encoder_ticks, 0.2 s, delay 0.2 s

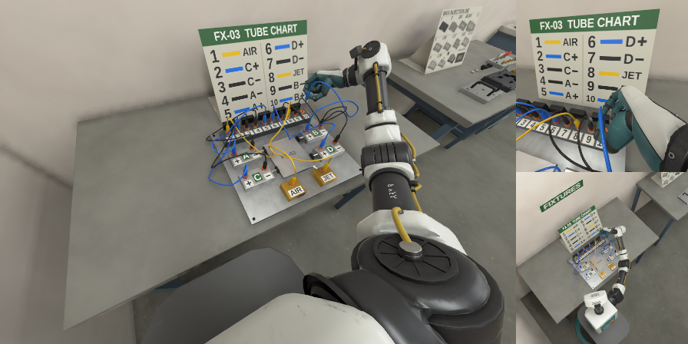R joints 54 54 65 83 -85 4, 581 -497 107, 4 64 -76, 100 -7 0, 2, tips 18 34 107, 18 57 108, 6 45 63, -10 43 56, -22 42 51. Torso joints 208. Base. Head -27 48. Camera 142 -41 486, 46 -30 -84, -45 -89 7
2662,2659,2790,2994,1081,2098,2,18,34,107,18,57,108,6,45,63,-10,43,56,-22,42,51,208,0,0,2048,1742,2594

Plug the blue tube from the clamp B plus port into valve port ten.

2624,2652,2776,3008,1117,2074,0,19,41,103,19,50,104,6,45,63,-11,42,56,-22,42,51,208,0,0,2048,1742,2594
